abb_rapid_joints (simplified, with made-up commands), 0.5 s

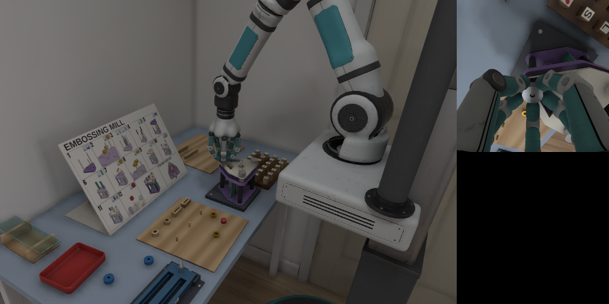R joints 6 25 125 0 30 -164, 477 -46 147, 0 0 -100, -93 37 0, 23, tips 0 -19 147, 18 -5 147, 11 15 147, -12 16 146, -19 -6 147. Torso joints 721. Base. Camera -65 792 686, 47 -75 -46, -83 -55 5
MoveAbsJ [6.2,25.2,125.3,-0.5,29.6,-163.8], v10, fine, tool0;
g_MoveTo 22.7;
Set_thumb [0.0,-19.5,147.0];
Set_index [18.0,-5.4,147.2];
Set_middle [11.1,15.3,146.8];
Set_ring [-11.5,15.8,146.4];
Set_little [-19.0,-6.1,147.2];
Set_torso [721.3];
Set_base [0.0,0.0,0.0];

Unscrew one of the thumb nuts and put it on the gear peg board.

MoveAbsJ [6.2,25.1,125.4,-0.1,29.3,-122.3], v10, fine, tool0;
g_MoveTo 34.1;
Set_thumb [0.0,-25.7,146.7];
Set_index [24.5,-8.0,146.8];
Set_middle [14.8,20.7,146.5];
Set_ring [-15.0,21.1,146.5];
Set_little [-23.8,-7.7,146.7];
